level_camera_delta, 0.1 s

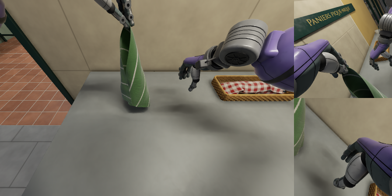R 157 297 345, -1 100 3, -27 -3 96, 55, tips 15 12 124, 21 82 125, 4 82 125, -12 83 122. L -55 91 345, 39 88 28, -71 48 -51, 0, tips 17 -46 125, 22 -56 127, 3 -52 127, -13 -47 122. Base. Head 0 49. Camera 463, 0 75 66, 100 0 0

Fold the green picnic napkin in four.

R500500500500500500501t500500500i500500500m500500500r500500500 L500500500500500500500t500483494i498515494m502509495r500499500 B500500500
